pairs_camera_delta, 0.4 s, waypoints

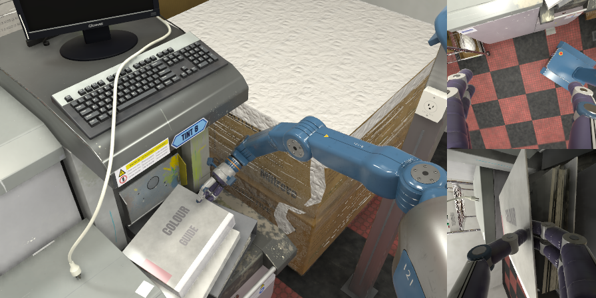R -79 168 1429, -69 72 -7, 28 35 90, 0, tips 0 0 142, 12 15 146, -12 14 146. L 9 324 502, -17 59 79, 86 -30 41, 126, tips 0 75 145, 12 -74 147, -12 -74 147. Camera 1938, -1 -73 -69

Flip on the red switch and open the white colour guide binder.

R: position x=+7 y=-20 z=-19 rotation rx=+7.8 ry=-13.3 rz=-0.1 thumb thumb_x=+0 thumb_y=+11 thumb_z=-6 index index_x=+0 index_y=-12 index_z=-4 middle middle_x=+0 middle_y=-12 middle_z=-4 | L: position x=+1 y=-1 z=+0
